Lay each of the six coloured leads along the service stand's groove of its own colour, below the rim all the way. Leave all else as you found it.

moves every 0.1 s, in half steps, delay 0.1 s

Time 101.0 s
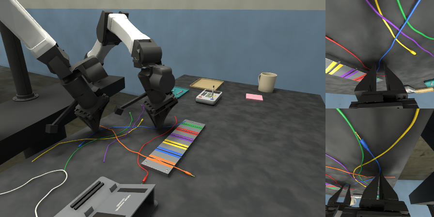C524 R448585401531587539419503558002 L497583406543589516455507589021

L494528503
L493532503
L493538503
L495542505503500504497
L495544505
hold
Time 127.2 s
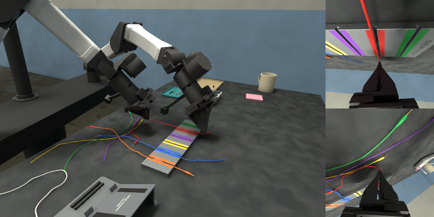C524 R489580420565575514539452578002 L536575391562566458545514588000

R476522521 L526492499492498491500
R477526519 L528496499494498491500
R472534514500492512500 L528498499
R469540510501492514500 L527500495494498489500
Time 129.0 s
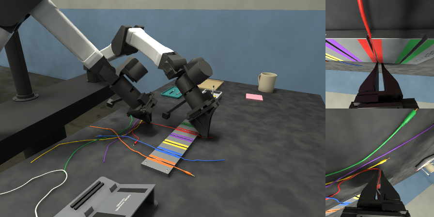C524 R491583420566574514539451578008 L538580391562566457545514588009

R487510498 L506494501500500498500
hold
hold
hold
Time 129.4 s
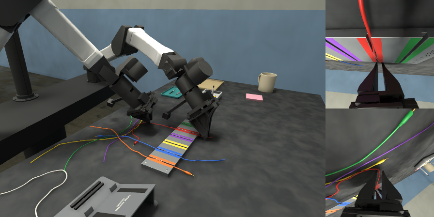C524 R491583420566574514539450578014 L538580391562565457546514588012

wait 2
R487494496 L500484502
R488478492497498505500 L497472507500498500500
R496458480496496501500 L497460525498492502500
R511438463493494497500 L496450540497484507500
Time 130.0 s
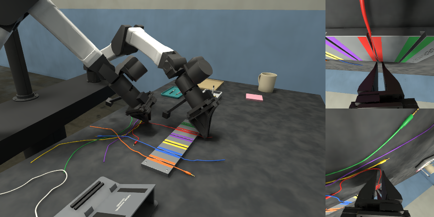C524 R491583419565575513540452578014 L538579391562565457545514588012

R527432430487488496500 L498452562497472515500
R535440399482480500500 L497462580494460522500
R533452377474468501500 L485474601493446528500
R524462371468454504504 L469484612492436532509
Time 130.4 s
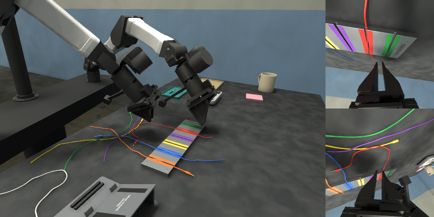C524 R494574404562577511532462587014 L536573403561572468524520595012

R505478389463436507500 L445486615492428534500
R492488416463422511500 L424482611492424534500
R481494455467408510500 L404482602496426531500
R473500495472400512500 L393484586499430527500
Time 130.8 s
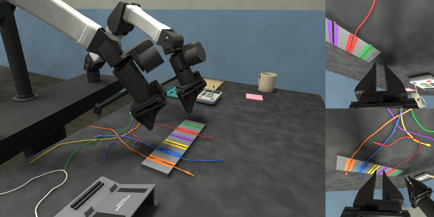C524 R494570384552584517490486599018 L524572424551585493473524593021

R463508532478394510500 L389488581502434522500
R460512557483392507500 L392488572505440515500
R458512576491392504500 L393488568506444511500
R456508588496396501500 L396490563510448508500
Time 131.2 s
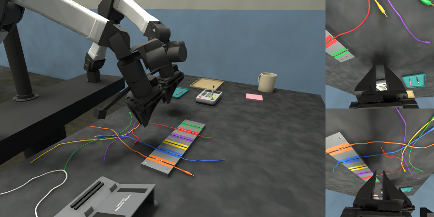C524 R488571390529589534427498569018 L503571439537592514433516573021

R458504588500402500500 L404490563511454504500
R459504581504412499500 L416490561513460502500
R467504570506426499500 L430490559510464500500
R472504556506440499500 L447490551510470498500
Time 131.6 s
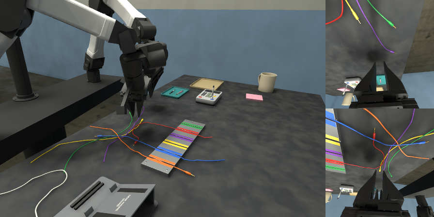C524 R480571406505589545401499512018 L485570451526592530414508550021

R481502540506456499500 L461492540507478497500
R487502525506472499500 L475494527506486497500
R493504516504486499500 L487496515
R496504509 L493496507
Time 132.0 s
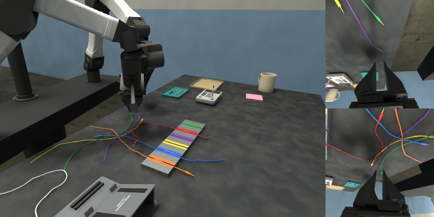C524 R477570412495588548401501486018 L479569457522590537408507538021

hold
hold
R493520507499502504497 L498514502502502500513
R491536508499506504496 L498532500504504501500
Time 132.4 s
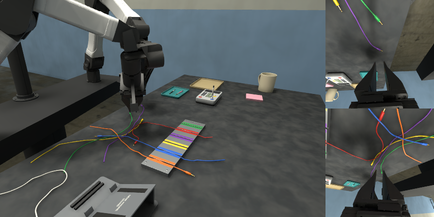C524 R477570412495588548401502486016 L478570458522590537408507538021

R494552509498510502500 L498548498
R494562509496510503500 L498558498504506501500
R495560507496508503500 L496558501
R495554505498506502500 L496552503
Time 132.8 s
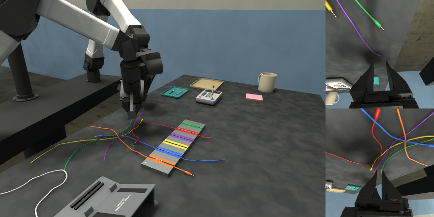C524 R476578414497588548400501492014 L478578457523590537408507540034

R492546502 L497538505
R492538500 L497528505
R494530499 L497520505
R494526501 L497518505
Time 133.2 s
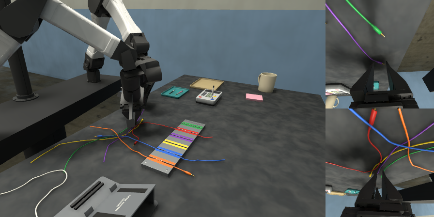C524 R476583415498588548400501494014 L478584457523590537409507540034

R494524501 L497516505
R494524501 L497516505
R494524501 L497518505
R494526499 L495520505
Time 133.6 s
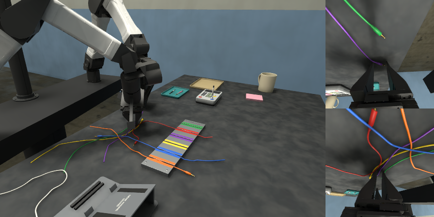C524 R477585415498588548400501494014 L478584457523590537409507540034

R494528499 L495520505
R494530501
R494530501496500503497 L495520505502502502497
hold
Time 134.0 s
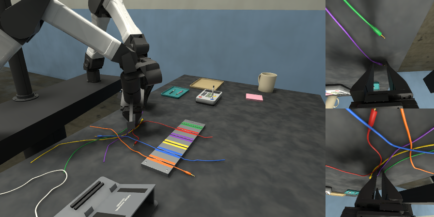C524 R477585415498588548400501494013 L478585457523590537409507540034

hold
L493522507503500504497
R490530500497500505497
L491520506503502504497
